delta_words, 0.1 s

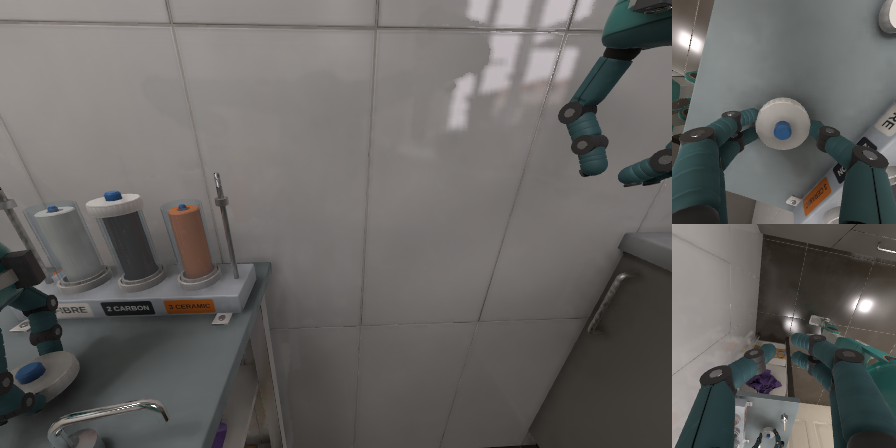R 248 33 213, 1 100 0, 26 0 -97, 16, tips 0 -17 145, 12 16 147, -12 16 147. L -314 240 168, 0 100 0, -47 0 88, 52, tips 0 35 145, 12 -35 146, -12 -35 146. Base. Camera 1076, 0 39 92, 100 0 0

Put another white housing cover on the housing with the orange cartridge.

R right 0 close 1t500500500i500500500m500499500 L right 3 up 49 away 3 tipaway 0 close 15t500491499i500507499m500507499 B500500500
